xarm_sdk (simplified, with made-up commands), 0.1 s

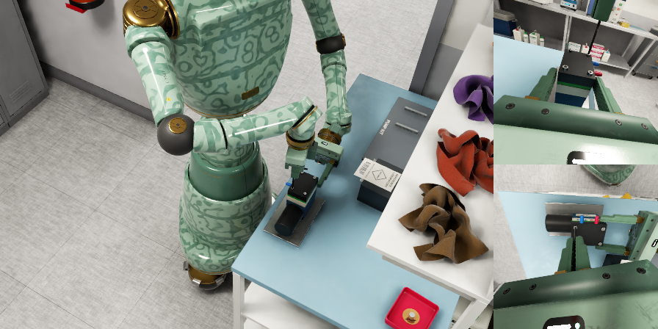R 431 -53 189, 0 0 -100, -67 74 0, 3. L 414 14 100, 45 -87 -19, -89 -46 -1, 63. Base. Camera 1084 -664 1296, -52 36 -77, 56 83 1
right.set_servo_cartesian([430.6, -52.7, 188.8, 180.0, 0.0, -137.7])
right.set_gripper_position(25)
left.set_servo_cartesian([413.9, 14.1, 100.3, -178.2, -79.0, -64.4])
left.set_gripper_position(486)
base.move(0.0, 0.0, 0.0)

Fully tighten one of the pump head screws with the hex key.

right.set_servo_cartesian([431.6, -53.2, 187.4, 179.8, 0.4, -155.4])
right.set_gripper_position(0)
left.set_servo_cartesian([414.0, 14.2, 100.2, -178.2, -79.0, -64.3])
